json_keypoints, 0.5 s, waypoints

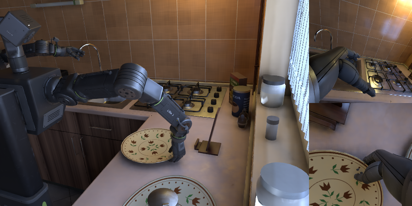R 234 -561 27, 32 70 -64, -27 -58 -77, 8, tips 12 31 105, 18 52 106, 3 52 106, -10 53 102, -23 57 92. L 487 41 396, 34 -77 -54, -94 -33 -13, 81, tips 13 10 103, 18 -89 104, 3 -89 105, -11 -90 102, -24 -88 86. Camera -641 -879 681, 84 37 -40, 37 -93 -7
{"right": {"points": [194.7, -645.0, 103.8, 237.4, -553.3, 37.7, 229.8, -569.6, 16.2], "thumb": [12.5, 31.4, 104.8], "index": [17.9, 52.2, 105.7], "middle": [3.5, 52.0, 105.8], "ring": [-10.5, 52.9, 102.2], "little": [-23.3, 57.4, 92.1]}, "left": {"points": [446.3, 133.2, 461.7, 440.0, 24.8, 390.1, 534.2, 57.5, 402.9], "thumb": [12.6, 10.3, 103.3], "index": [17.8, -89.0, 104.3], "middle": [3.4, -89.5, 105.3], "ring": [-10.6, -90.1, 102.1], "little": [-23.6, -87.9, 85.7]}}

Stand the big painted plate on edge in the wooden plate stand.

{"right": {"points": [196.3, -641.7, 121.8, 236.7, -554.2, 49.6, 231.0, -566.2, 34.6], "thumb": [15.8, 60.7, 89.5], "index": [17.0, 35.4, 98.8], "middle": [3.4, 43.2, 101.5], "ring": [-10.4, 51.7, 101.0], "little": [-23.4, 55.0, 91.1]}, "left": {"points": [446.1, 133.9, 461.4, 439.9, 25.3, 390.0, 534.1, 58.1, 402.8]}}
